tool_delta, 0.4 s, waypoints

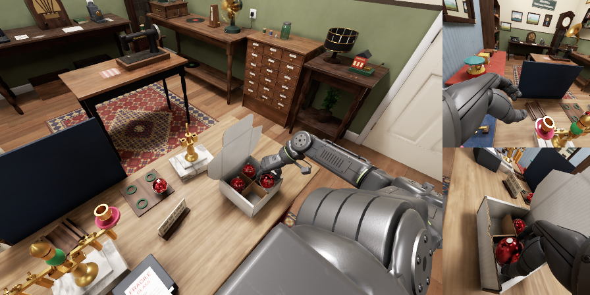R 173 615 446, 0 100 0, -100 0 1, 36, tips 13 6 104, 13 70 106, 5 38 53, -9 36 47, -18 35 43. L -530 350 -20, 39 67 63, 85 0 -52, 26, tips 12 -20 105, 20 -58 105, 5 -59 105, -9 -34 55, -18 -33 50. Base. Head -43 45. Camera 691, 0 71 71, 100 0 0

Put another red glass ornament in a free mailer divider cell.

R501501528500500500485t501513499i501488499m500500500r500500500l500500500 L500500500500500500500t500500500r500500499l500500499 B500500500
